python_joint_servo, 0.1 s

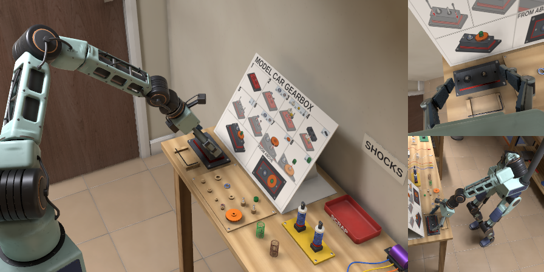R joints -55 59 -51 100 72 19 160, 664 124 42, 54 -14 -83, -25 -97 0, 122. Torso joints 361. Base. Camera -190 -873 1104, 50 60 -62, 76 -65 -1
arm.servo_j([-0.954, 1.033, -0.894, 1.738, 1.264, 0.333, 2.789])
arm.gripper.move(0.122)
torso.move(0.361)
base.move(0.000, 0.000, 0.000)

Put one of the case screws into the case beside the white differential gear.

arm.servo_j([-0.976, 0.982, -0.959, 1.747, 1.192, 0.404, 2.807])
